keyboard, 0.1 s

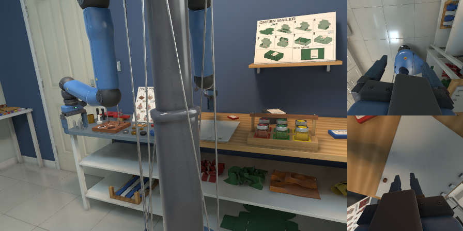R 212 371 1509, 1 100 -1, 19 -1 -98, 27. L -522 339 1161, 0 100 0, 63 0 78, 94. Base. Camera 1284, -2 26 97, 100 7 0

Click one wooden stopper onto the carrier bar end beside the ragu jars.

R> a14 f11 w15 q2
